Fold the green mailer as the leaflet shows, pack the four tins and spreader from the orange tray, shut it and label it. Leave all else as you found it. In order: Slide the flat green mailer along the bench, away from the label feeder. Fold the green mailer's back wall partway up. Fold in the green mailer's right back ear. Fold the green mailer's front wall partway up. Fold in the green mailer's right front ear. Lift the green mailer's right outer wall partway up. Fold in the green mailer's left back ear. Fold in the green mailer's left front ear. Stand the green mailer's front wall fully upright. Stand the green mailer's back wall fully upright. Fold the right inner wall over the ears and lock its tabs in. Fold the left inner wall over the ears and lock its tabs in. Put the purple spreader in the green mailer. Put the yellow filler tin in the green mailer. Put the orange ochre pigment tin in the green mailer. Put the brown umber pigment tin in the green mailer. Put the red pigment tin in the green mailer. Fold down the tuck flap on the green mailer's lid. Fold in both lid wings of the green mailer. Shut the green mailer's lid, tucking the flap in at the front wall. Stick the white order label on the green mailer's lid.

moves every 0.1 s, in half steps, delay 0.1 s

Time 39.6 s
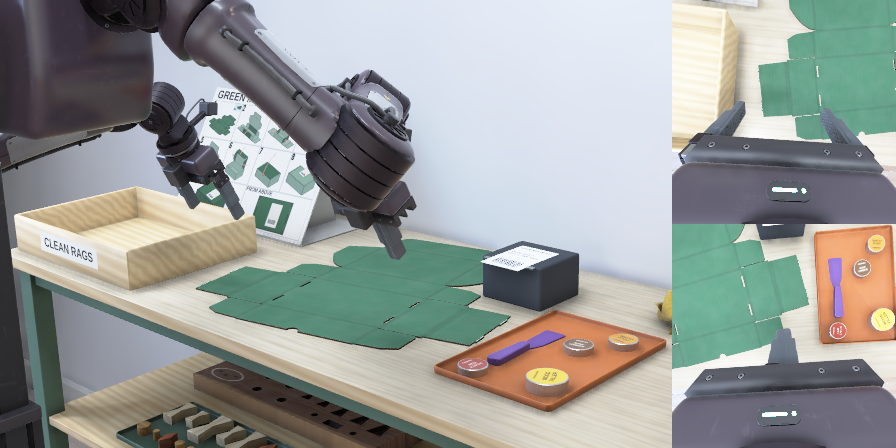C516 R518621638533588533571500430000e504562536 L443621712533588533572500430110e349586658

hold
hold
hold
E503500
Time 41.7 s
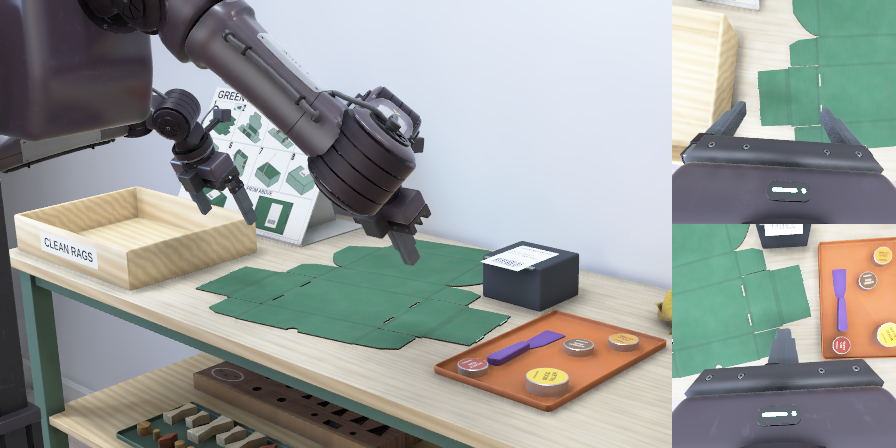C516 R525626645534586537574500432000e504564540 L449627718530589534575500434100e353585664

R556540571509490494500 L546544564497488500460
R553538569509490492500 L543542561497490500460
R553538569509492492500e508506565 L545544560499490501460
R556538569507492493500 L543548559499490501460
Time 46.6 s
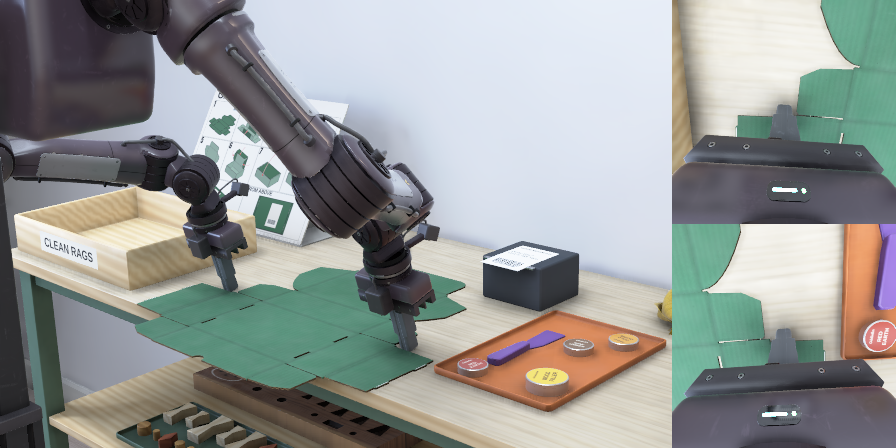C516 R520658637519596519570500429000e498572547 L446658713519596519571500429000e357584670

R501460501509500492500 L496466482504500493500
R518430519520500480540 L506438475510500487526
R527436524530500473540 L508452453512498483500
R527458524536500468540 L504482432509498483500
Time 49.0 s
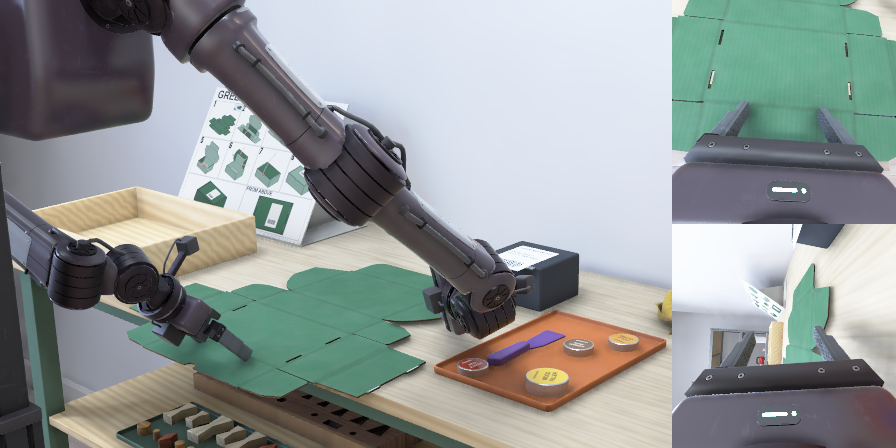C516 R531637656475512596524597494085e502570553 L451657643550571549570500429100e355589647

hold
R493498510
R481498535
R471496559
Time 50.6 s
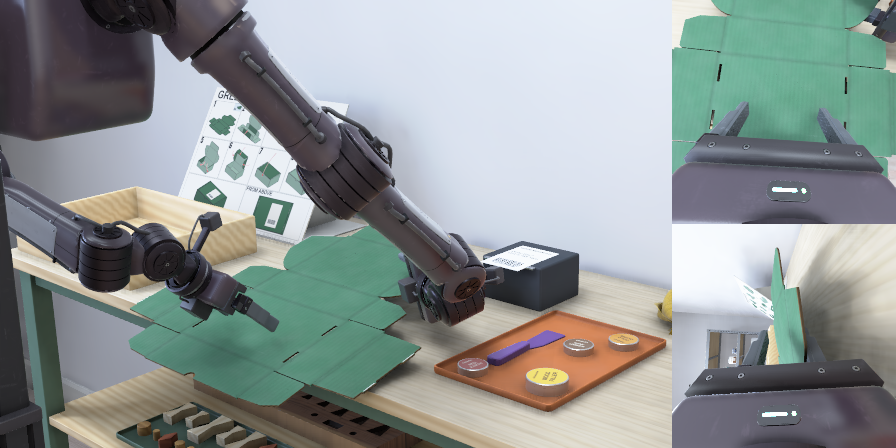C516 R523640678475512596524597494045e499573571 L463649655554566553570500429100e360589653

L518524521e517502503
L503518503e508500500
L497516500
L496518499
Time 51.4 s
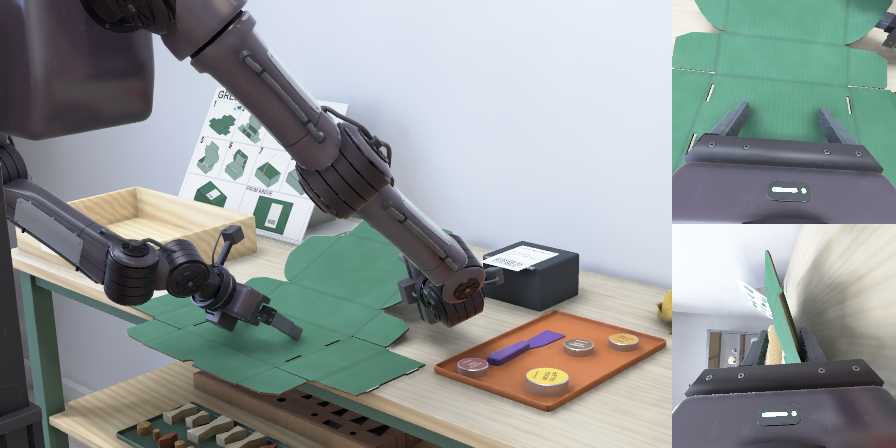C516 R523640678475512596524597494045e498573572 L470656661555563555570500429100e365589653

L490520498
hold
R493490499502496490494
R483470491509488469500
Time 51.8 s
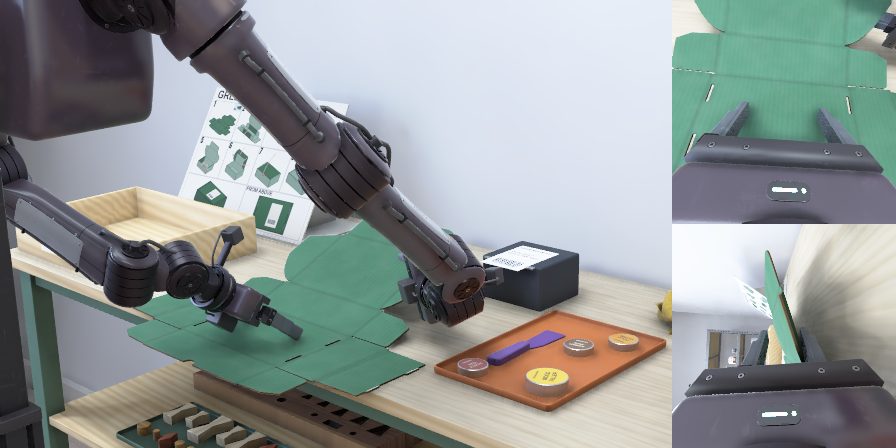C516 R523640678474512596525597494045e498573572 L470656661555563555570500429100e366589653

R472454483516480454491e529480447
R464454471522474448500e532474447
R457462461522472448496e529472455
R452474457522472451500
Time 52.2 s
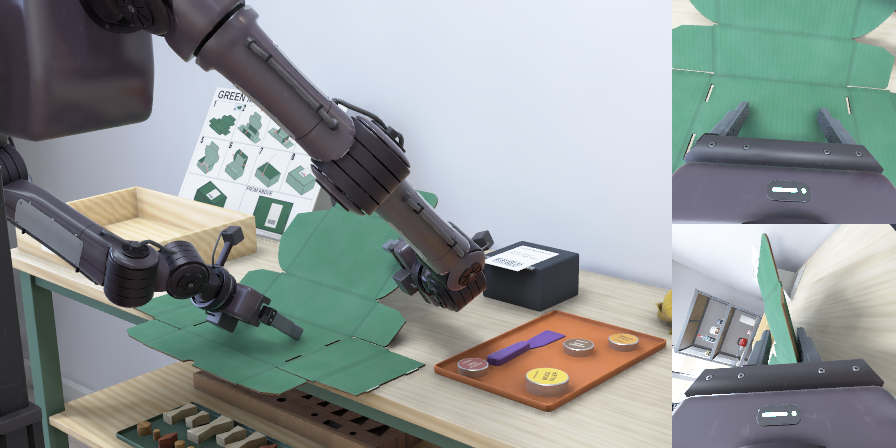C516 R517632673463510592556582513033e503570562 L470656661555562555570500429100e366590653

R450486454523470452500
R447498451525470451500
R447504451525472451497
R448512453522472451500
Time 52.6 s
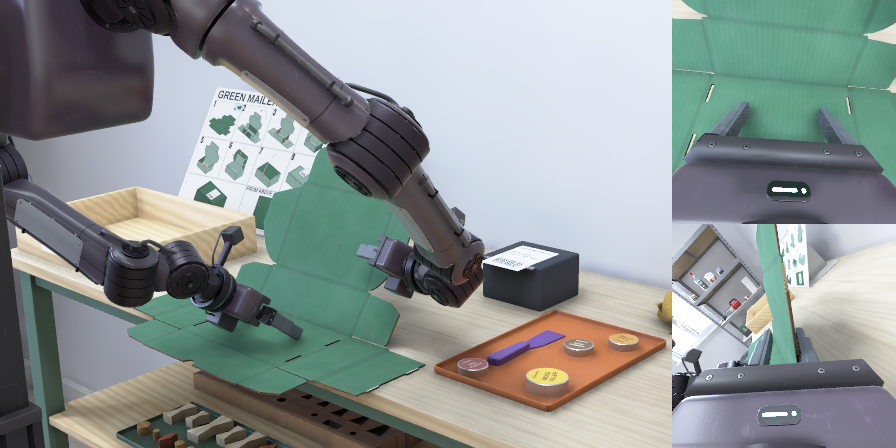C516 R507629663448511585576551540031e508563555 L470656661555562555570500429100e366589653

R452518454522472451500
R455520457525472451500
R457522458525472451500
R459524461526474449500
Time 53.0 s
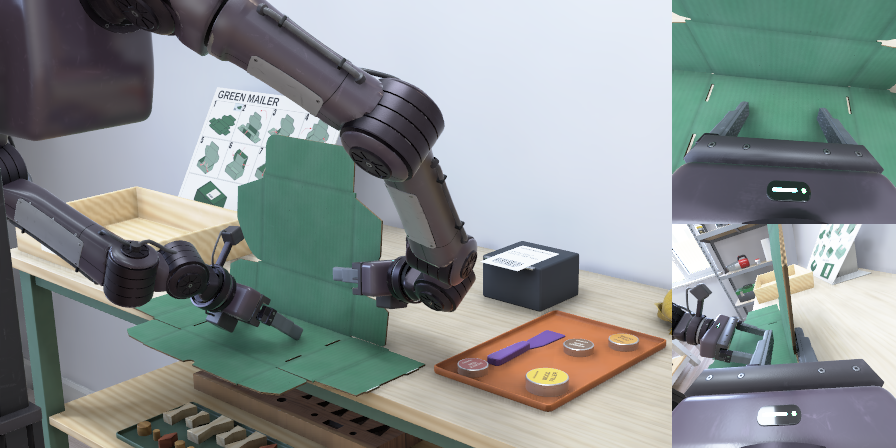C516 R497633653437518575577511562031e512558552 L470656661555563555570500429100e366589653

R464526466529476449500
R466528466529478449500
R469530469529480449500
R472532471529480449500
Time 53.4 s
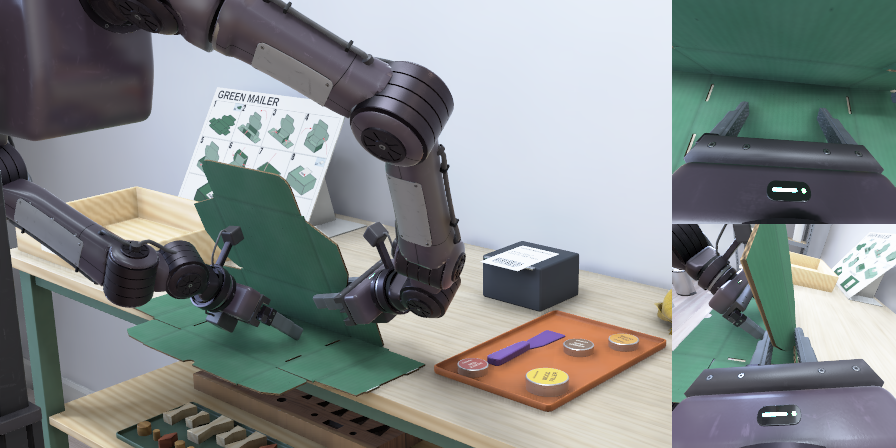C516 R489639645433528569561468572031e515553551 L469656661555563555570500429100e366589653

R482522481519486468503
R504496507493506510500
R524474527470522543505
R531468534460526556500
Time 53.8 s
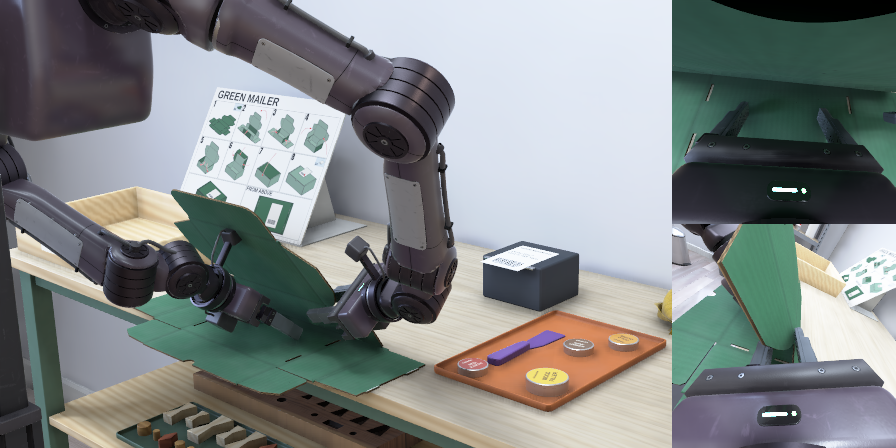C516 R488641643434530569557459572030e516552551 L469656661555563555570500429100e366589653

R535472539460528556506
R539478543460532553500
R548488546458534549511
R560502547456534538500e503504520
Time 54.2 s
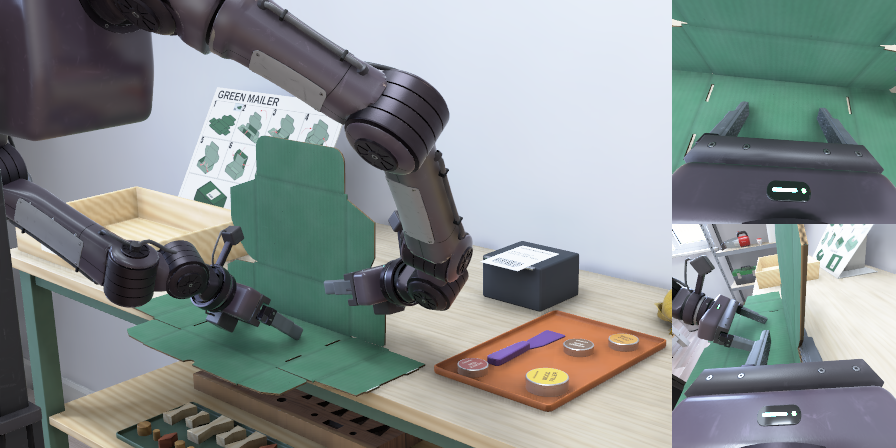C516 R497635652439526575579510560046e514555551 L470656661555563555570500429100e366589653

R570510532457530522500 L489512500
R572506488467522501500 L490488501
R568504453475518486500 L489470511491500508495
R561510446469526483500 L480464525480500525500
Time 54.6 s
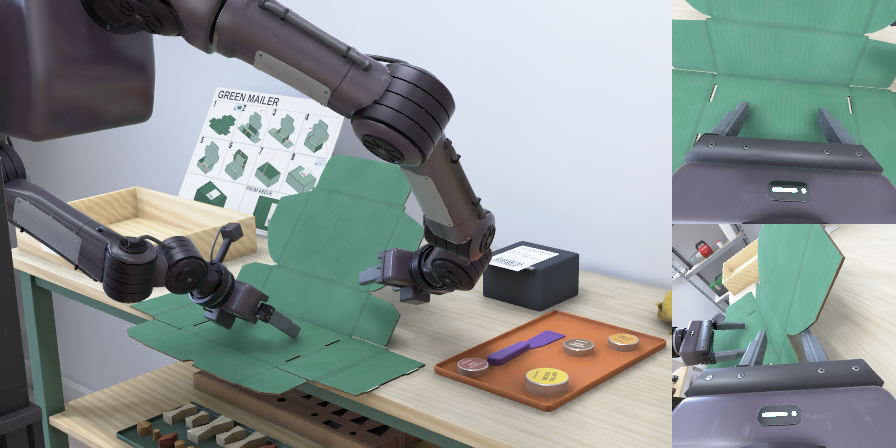C516 R513637654452542577587533537050e515554551 L469654662554565554570500429100e364590654

R553516460461536485495 L470472535468500539491
R538522479452544488500 L467474541463498545500
R527526493448550492492 L471492539463498542490
R523528497448552495500 L481528527460500533500
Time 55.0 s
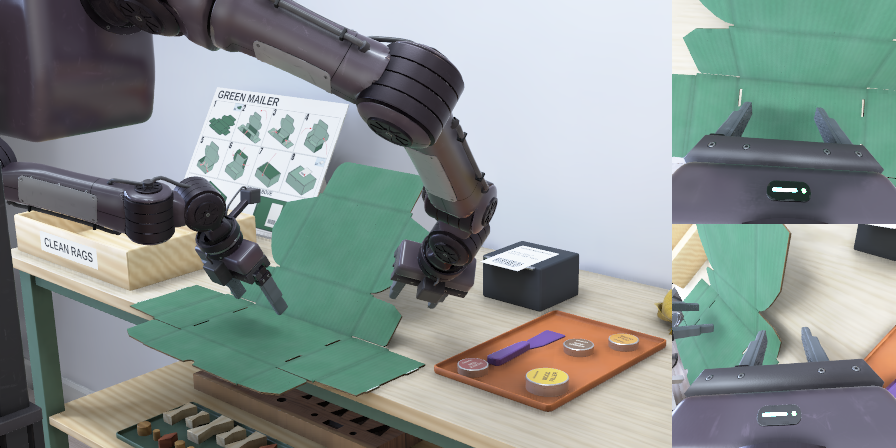C516 R523641646479569569595530499049e517546542 L463648670532588536570504429090e360588659

R523528495446552497496 L487550510463500525500
R520526492446554497500e511510565 L492540500480500514500
R518522493446554494497 L497520500
R516522493446552494500 L497512500
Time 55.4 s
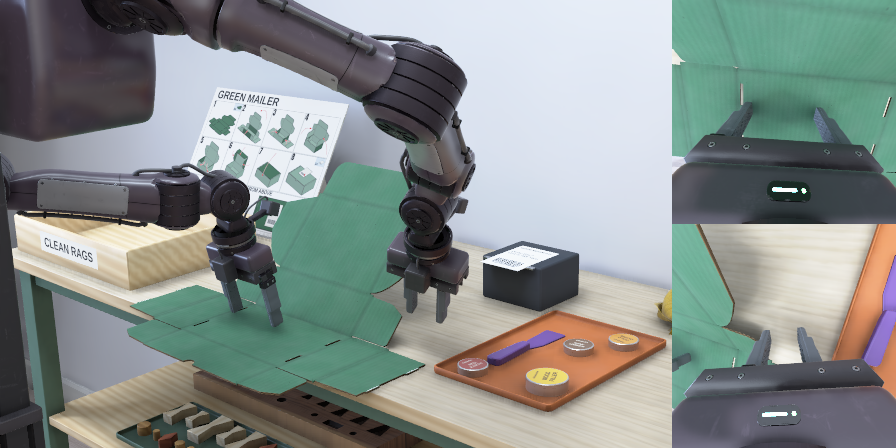C516 R529648645503592539585518451035e518547550 L461656672517597517570500429090e365590644

R509518494455544497500 L496514501
R503508497475524497500 L497518500
L496522501
L496524501
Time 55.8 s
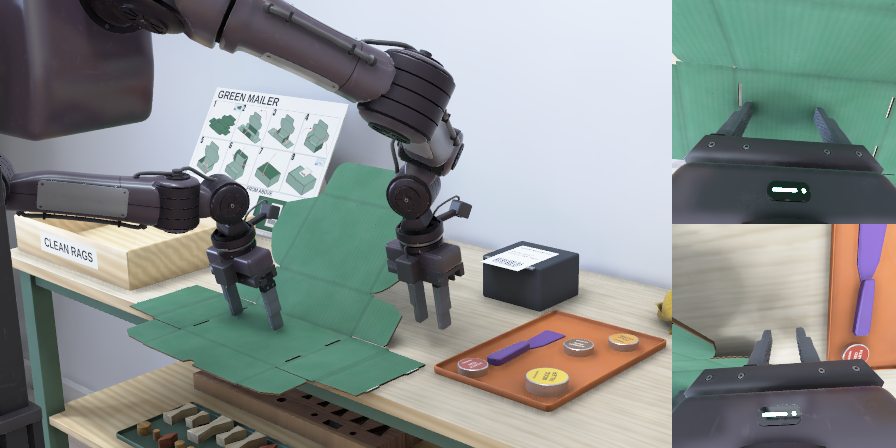C516 R531650644513598512570500429035e517551567 L461657672517597517570500429090e365590644

hold
hold
hold
hold
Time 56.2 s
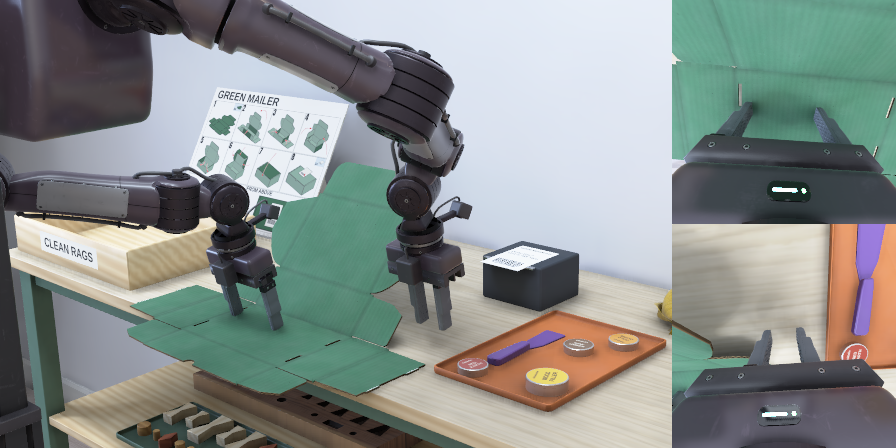C516 R531651644513598512570500429035e517551568 L461657672517597517570500429090e365590644

hold
R500500503
hold
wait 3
Re489520494
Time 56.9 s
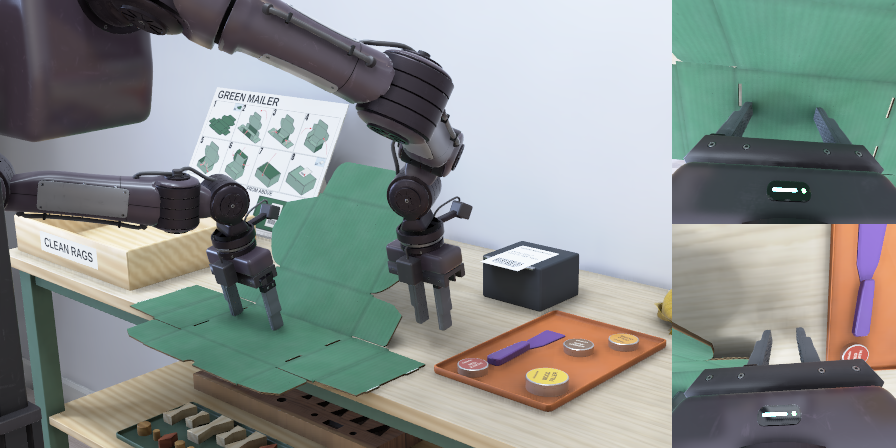C516 R531651644513598512570500429035e517551568 L461657672517597517570500429090e365591644

Re478538486
Re472544486
Re472542488
Re469542491
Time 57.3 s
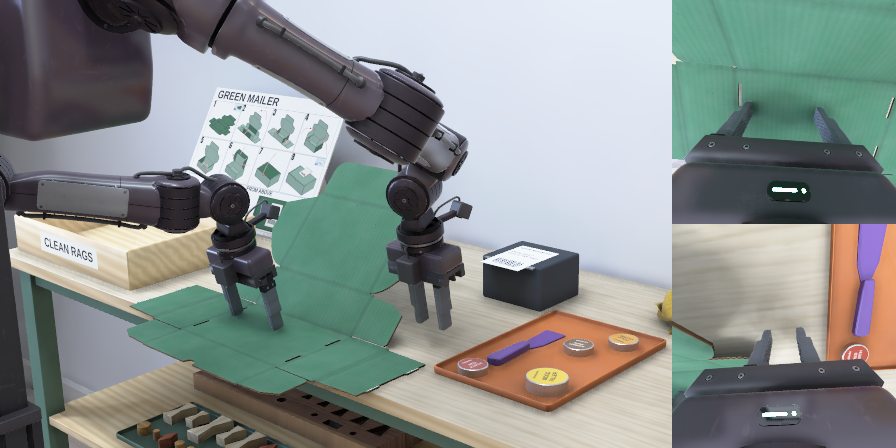C516 R531651644513598512570500429035e513558566 L461657672517597517570500429090e366590644

Re468542493
Re465540495
Re462540498
Re460538500
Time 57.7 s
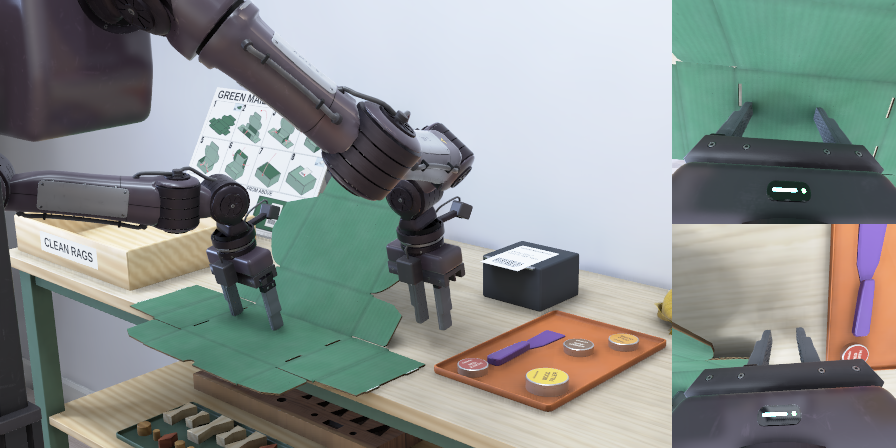C516 R531651644513598512570500429035e506567564 L461657672517597517570500429090e366590644

Re459538501
Re456536504
Re455534505
Re455532508
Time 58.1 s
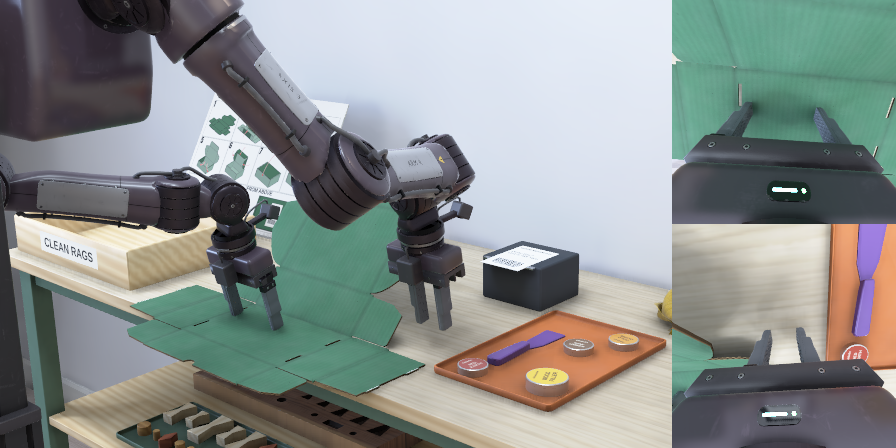C516 R531651644512598512570500429035e497575564 L461657672517597517570500429090e366590644

Re453530509
Re453528509
Re453524509
hold
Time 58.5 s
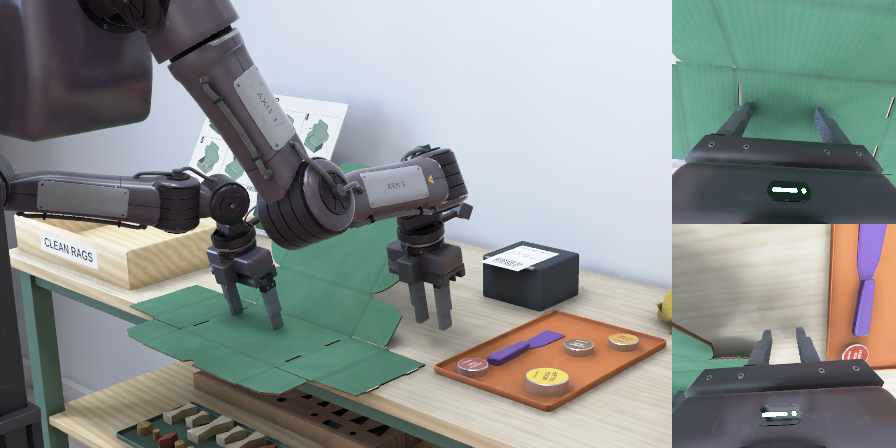C516 R531651644512598512570500429035e486582565 L461657672517597517570500429090e366591644

Re487506504
R501500501500500500500
hold
hold
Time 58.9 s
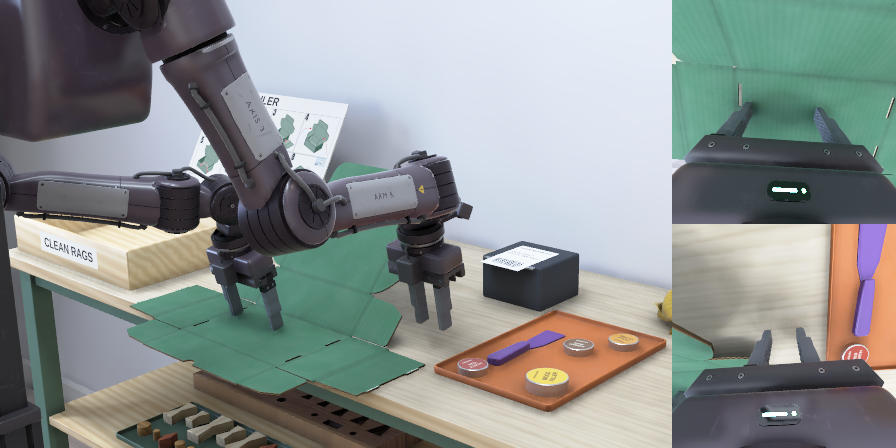C516 R531651644512598512570500429035e482584566 L461657672517597517570500429090e366591644

R470504507497500503512
R442504509494500506515
R432496491
R437484470
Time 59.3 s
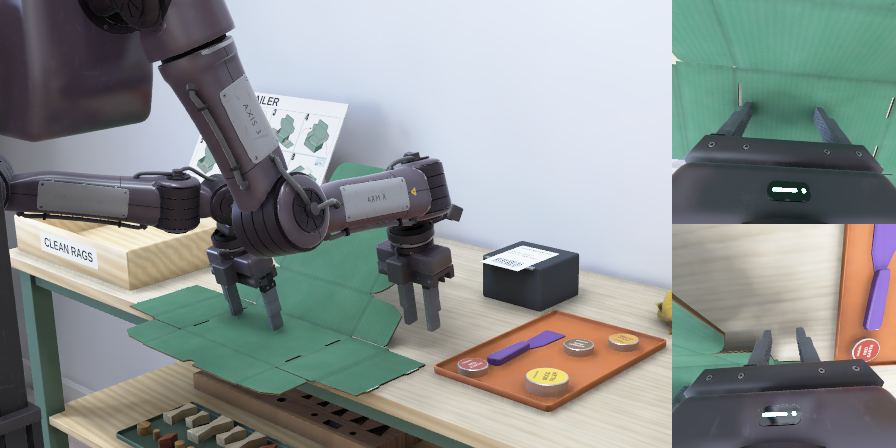C516 R525651645510599510570500429035e479585567 L461657672517597517570500429090e366591644

R423480475500498500500
R410482496501498499505
R419482520506500492500
R429494533510500487507
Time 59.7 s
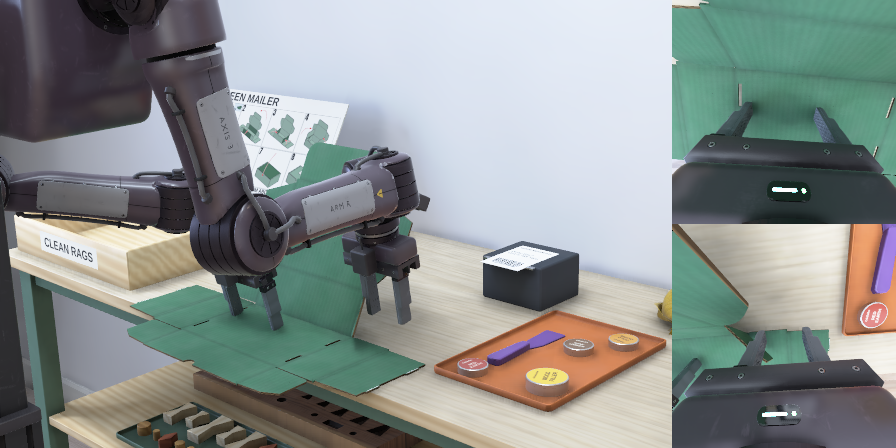C516 R511645640511599512570501428053e466589562 L461657672517597517570500429090e366591644

R439512540513498485500
R444528546514498486503
R465542550511500489500
R489546552507500493500
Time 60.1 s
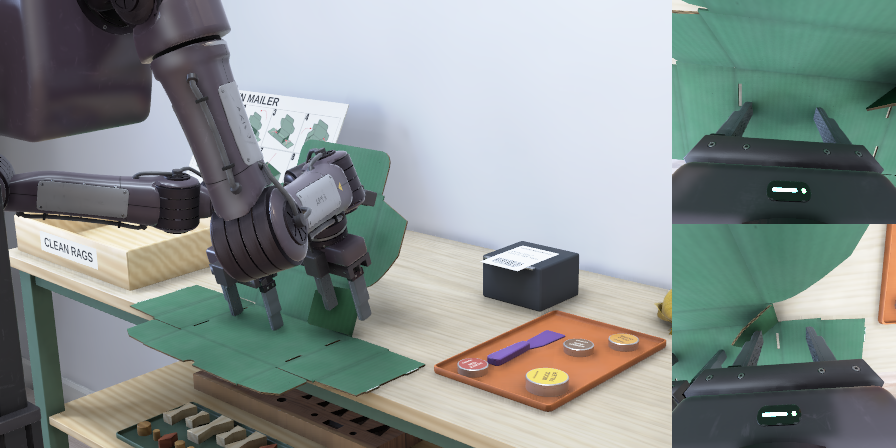C516 R497647649522596520570499428062e477585552 L461657672517597517570500429090e366591644

R500530537
R501506507504498501495
R509476466510498504500
R519454431518500507496e500480402
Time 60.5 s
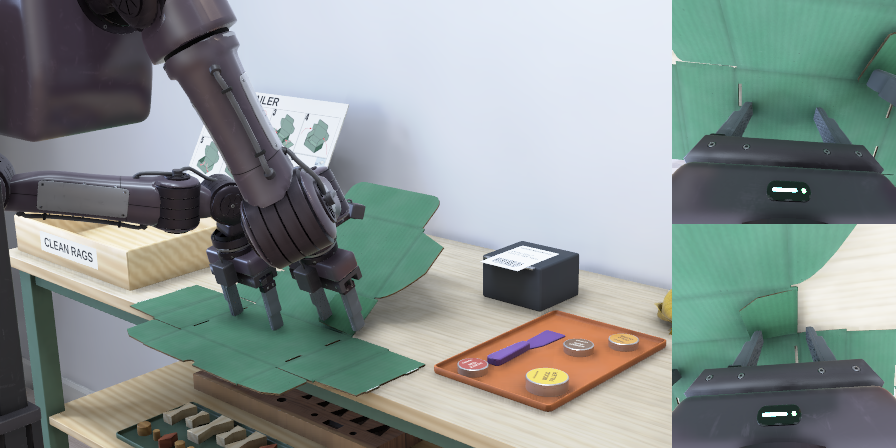C516 R496653656524594524570500429062e483583555 L461657672517597517570500429090e366591644

R507452412525502509500e504458373
R484460409530504507508
R454474419531504503500
R432488433530502499509e496428395
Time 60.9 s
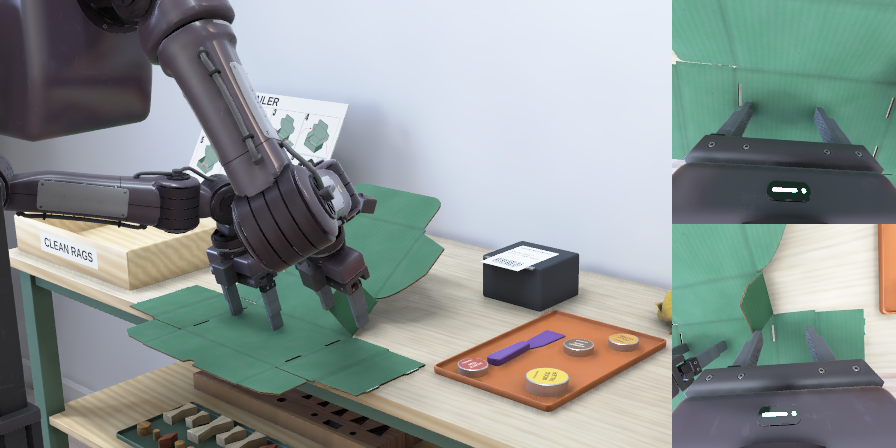C516 R497643638520589540568517429065e484574530 L461657672517597517570500429090e366590644

R414500447524504493500e457464427
R406508458519506488509e434494455
R403514463516506485500
R403516463514506483506
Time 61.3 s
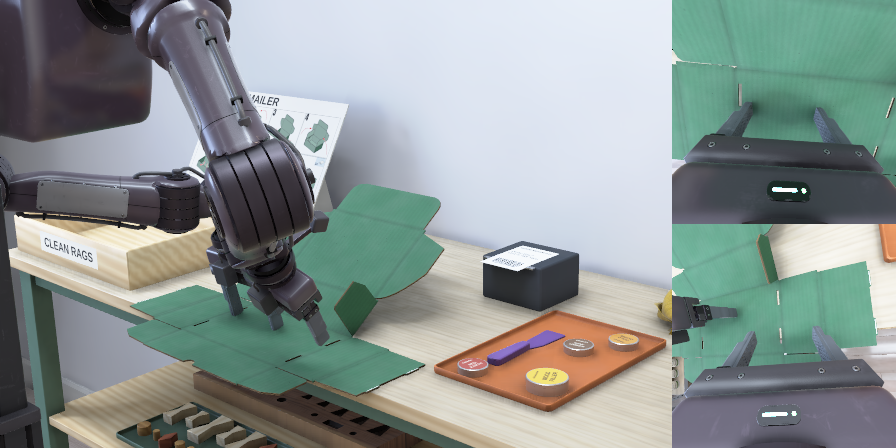C516 R479643625524579556567527431083e477565513 L461657672517597517570500429090e366590644

R404520465513508485500
R407526471510508482500
R412542485505506479500
R419560498497504480500
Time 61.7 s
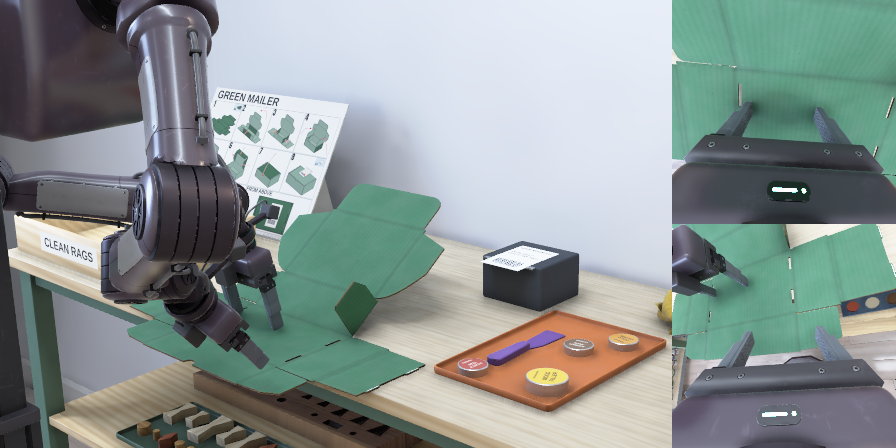C516 R458647617536570562568526431089e459569511 L461657672518597517570500429090e366590644

R449580511497502486500
R481590518499500493500
R517552531
R538502539
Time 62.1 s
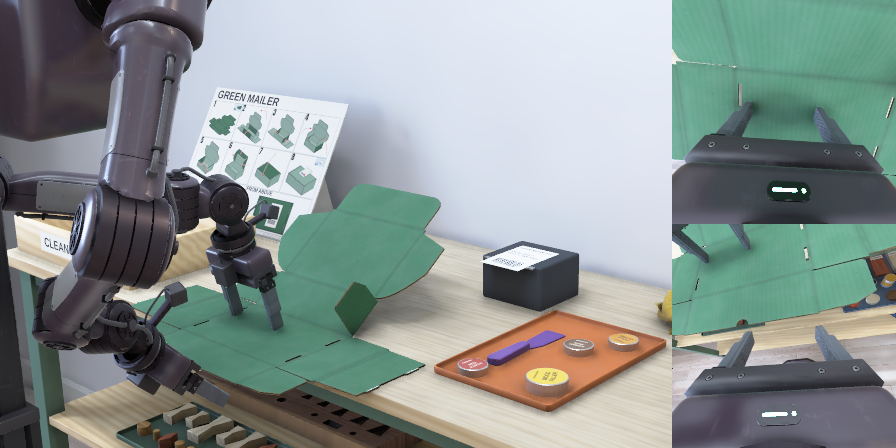C516 R446663618545565561569517430089e443578522 L461657672518597517570500429090e366590644

R534468532
R524448522499502501500e519496490
R524436522500508500500e509496494
R527434524501512499500e494500500
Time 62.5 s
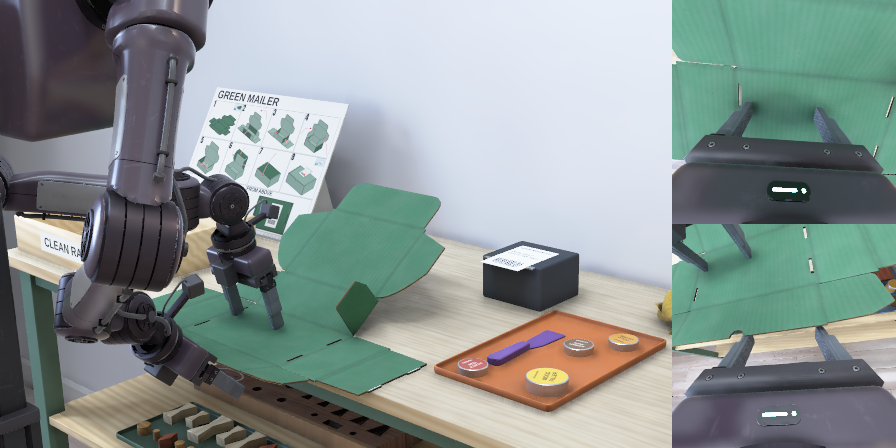C516 R451659624544567560569517430089e446578522 L462657672518597518570500429090e366590644

R532444533500516500500e487506510
R539454540501516501500
R546468547503514500500
R545484540500510500491
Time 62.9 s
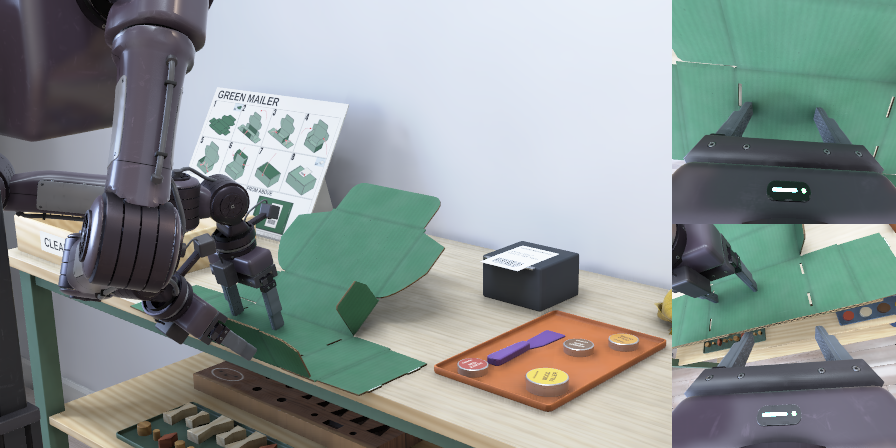C516 R457647630550567556563517424089e444579524 L462657672518597518570500429090e366590644

R510504493493500504500
R477516439486488508477
R479522406477482511500
R505522400473484512467
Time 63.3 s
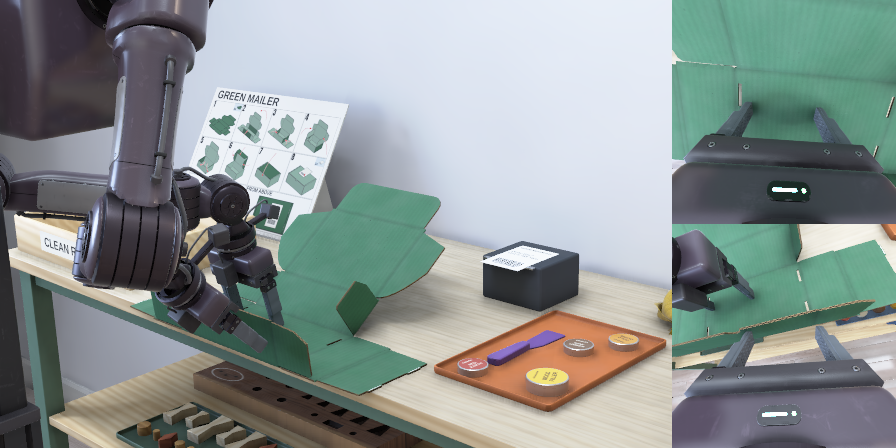C516 R459647628547571552563514424089e446578523 L462657672518597517570500429090e366590644

R536526411472488514500e573456449
R560530427470492515485
R578530446470496515500
R581528460473498512500
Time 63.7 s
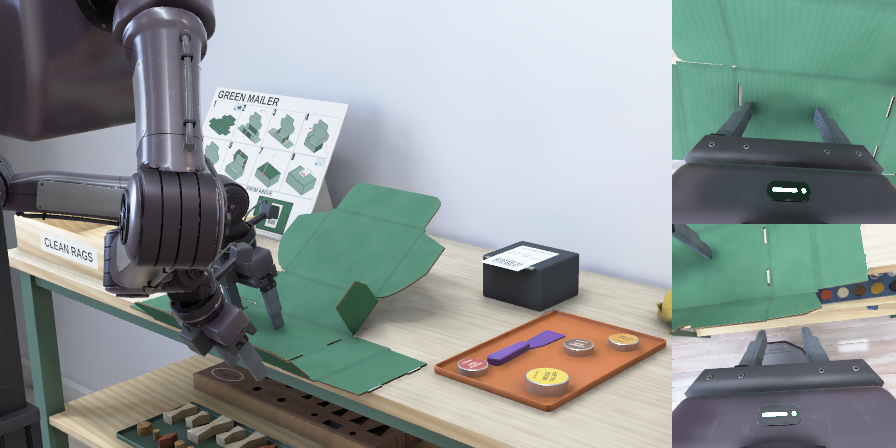C516 R465653608535585539569505428050e460569511 L462657672518597518570500429090e366590644

R553516479484498507500
R517506495494500503500
hold
hold
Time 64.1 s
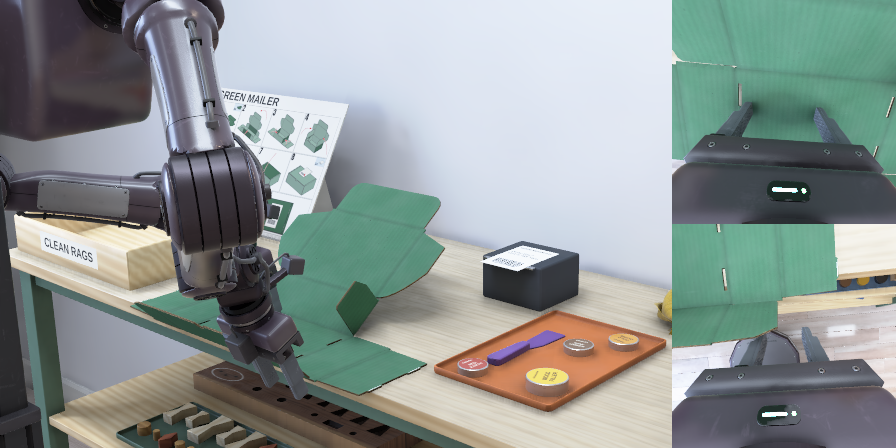C516 R477657603529591529570500429050e468565509 L462657672518597517570500429090e366590644

hold
hold
hold
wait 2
R522478520
